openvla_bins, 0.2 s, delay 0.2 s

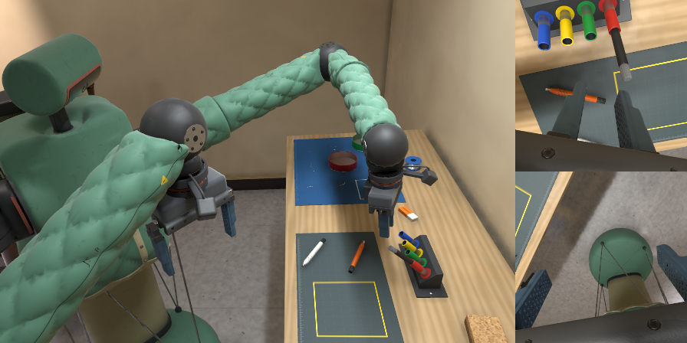R -92 121 623, 9 84 54, -75 41 -52, 110. L 292 125 875, 18 85 49, -47 51 -72, 30. Camera 759, -9 -84 -54

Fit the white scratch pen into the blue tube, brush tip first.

128 128 128 128 128 128 255 114 125 144 124 178 152 85
